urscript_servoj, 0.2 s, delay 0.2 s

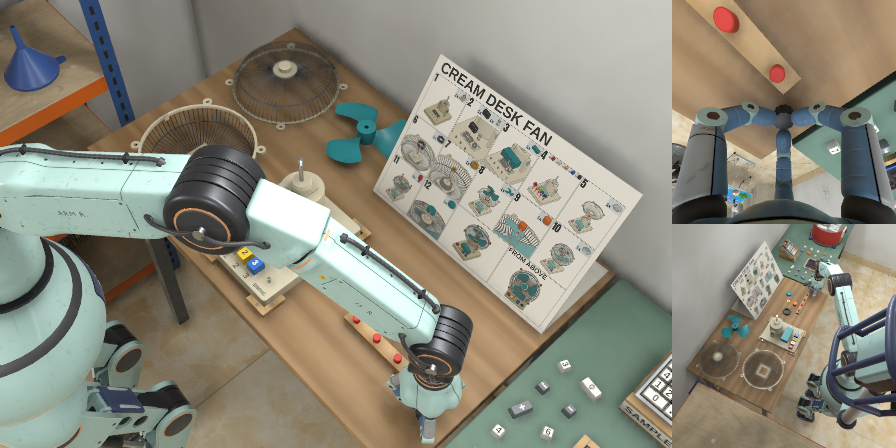R joints 57 66 59 9 51 12, 333 -555 21, 1 0 -100, 27 -96 0, 20, tips 0 -18 132, 15 9 132, -15 8 132. Torso joints 278. Base. Camera -75 -794 1168, 39 43 -81, 74 -67 0
servoj([0.9891, 1.1434, 1.0258, 0.1564, 0.8966, 0.2111])
rq_move(220)
set_thumb([0.000, -0.018, 0.132])
set_index([0.015, 0.009, 0.132])
set_middle([-0.015, 0.008, 0.132])
set_torso([0.278])
set_base([0.000, 0.000, 0.0000])

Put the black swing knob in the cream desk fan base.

servoj([0.9446, 0.9378, 1.3646, 0.1655, 0.7599, -0.0576])
rq_move(246)
set_thumb([0.000, -0.016, 0.130])
set_index([0.012, 0.007, 0.130])
set_middle([-0.011, 0.007, 0.130])
